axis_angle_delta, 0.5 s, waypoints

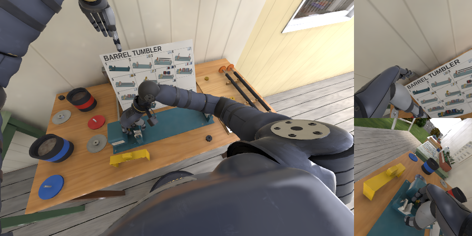R 403 39 899, 0 0 -100, 8 100 0, 27, tips 15 17 125, 15 76 125, 6 44 74, -10 40 67, -21 39 60. L 611 -28 1179, 0 0 -100, -100 0 0, 96, tips 15 12 123, 21 -106 124, 4 -106 125, -13 -107 122, -28 -104 102. Base. Camera 112 -29 1387, 47 -22 -85, -43 -90 0

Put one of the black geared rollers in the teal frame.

right position: -0.1 0.0 7.5; rotation: -0.21 0.92 0.32 0.1; gripper: 2.7; thumb: 0.0 0.0 0.0; index: 0.0 0.0 0.0; middle: 0.0 0.0 0.0; ring: 0.0 0.0 -0.1; little: 0.0 0.0 -0.1
left position: 0.0 0.0 0.0
base: 0.0 0.0 0.0
